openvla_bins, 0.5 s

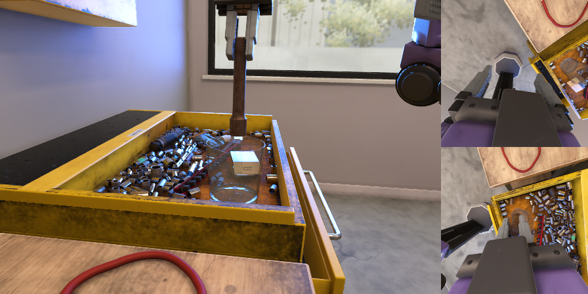R 33 -162 479, -8 100 -4, -98 -7 19, 21. L 192 -98 177, -2 96 29, -55 -26 80, 94. Camera 307, 2 -96 -30

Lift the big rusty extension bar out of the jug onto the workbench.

131 176 45 128 128 128 0 128 128 128 128 128 128 255
